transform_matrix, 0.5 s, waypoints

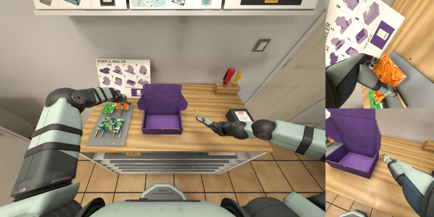R 417 -183 996, -12 66 -74, 96 -10 -24, 23, tips 47 87 62, 22 120 81, 4 126 89, -15 121 82. L 681 290 916, 1 14 -99, -100 2 -1, 81, tips 13 11 103, 18 -89 104, 3 -88 106, -11 -88 102. Base. Head 0 50. Camera 133 0 1522, 64 0 -77, 0 -100 0
right matrix: 0.237 0.965 -0.115 0.417 0.743 -0.104 0.661 -0.183 0.625 -0.242 -0.742 0.996; gripper: 0.023; thumb: 0.047 0.087 0.062; index: 0.022 0.120 0.081; middle: 0.004 0.126 0.089; ring: -0.015 0.121 0.082
left matrix: -0.014 -1.000 0.013 0.681 -0.989 0.015 0.145 0.290 -0.145 -0.011 -0.989 0.916; gripper: 0.081; thumb: 0.013 0.011 0.103; index: 0.018 -0.089 0.104; middle: 0.003 -0.088 0.106; ring: -0.011 -0.088 0.102
base: 0.000 0.000 0.000
head: 0.002 0.874

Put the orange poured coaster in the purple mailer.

right matrix: 0.237 0.965 -0.115 0.416 0.743 -0.104 0.661 -0.182 0.626 -0.242 -0.742 0.996; thumb: 0.046 0.087 0.062; middle: 0.004 0.129 0.085; ring: -0.015 0.122 0.082
left matrix: -0.008 -1.000 0.017 0.680 -0.989 0.011 0.144 0.289 -0.144 -0.015 -0.989 0.959; gripper: 0.071; thumb: 0.012 -0.006 0.106; index: 0.017 -0.081 0.106; middle: 0.003 -0.082 0.106; ring: -0.010 -0.085 0.102
head: 0.005 0.873
